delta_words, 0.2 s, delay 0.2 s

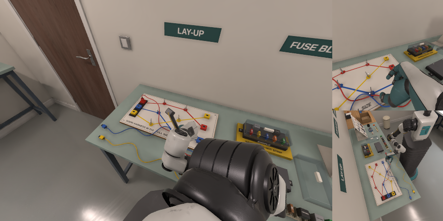R 76 529 397, -26 79 56, 90 0 43, 24, tips 15 20 124, 15 74 125, 6 43 75, -10 40 66, -21 39 59. Base. Head -52 45. Camera 680, 0 71 70, 100 0 0

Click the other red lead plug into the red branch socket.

R right 1 close 1t500499500i500500500m500500500l500500500 B540519361 E501500
